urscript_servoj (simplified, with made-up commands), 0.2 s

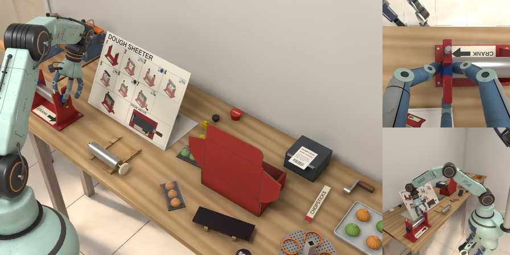R joints 18 42 74 17 82 -38, 489 -99 965, -30 37 -88, 94 27 -21, 50, tips 0 -18 147, 16 8 147, -55 32 147. Torso joints 282. Base. Camera -906 -423 2076, 72 -8 -69, -11 -99 0
servoj([0.3212, 0.7358, 1.2878, 0.2993, 1.4301, -0.6639])
rq_move(166)
set_thumb([0.000, -0.018, 0.147])
set_index([0.016, 0.008, 0.147])
set_middle([-0.055, 0.032, 0.147])
set_torso([0.282])
set_base([0.000, 0.000, 0.0000])

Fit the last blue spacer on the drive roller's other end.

servoj([0.3198, 0.7365, 1.2908, 0.2972, 1.4258, -0.6616])
rq_move(152)
set_thumb([0.000, -0.024, 0.145])
set_index([0.021, 0.010, 0.146])
set_middle([-0.055, 0.031, 0.146])
set_base([0.000, 0.000, 0.0004])
